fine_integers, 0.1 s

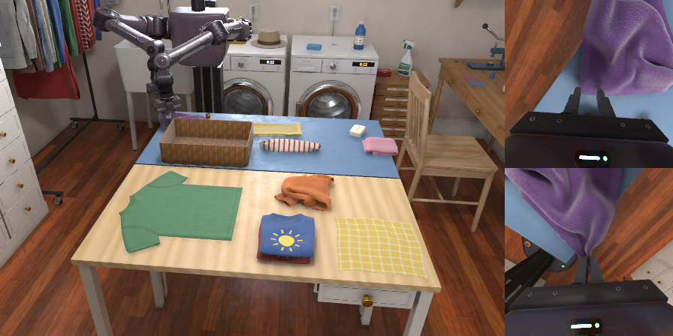R 378 -151 55, 0 0 -100, 69 -72 0, 5. L 552 -60 43, 0 1 -100, -56 83 1, 30. Base. Camera 2287 490 870, -85 -8 -51, -10 100 0
37813,-15083,5461,29122,11693,3,453,55247,-5995,4295,-9270,30010,155,3031,0,0,0

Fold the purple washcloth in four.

37812,-15082,5463,29111,11716,2,458,55283,-5998,3765,-9267,30013,164,3031,2,-2,-2
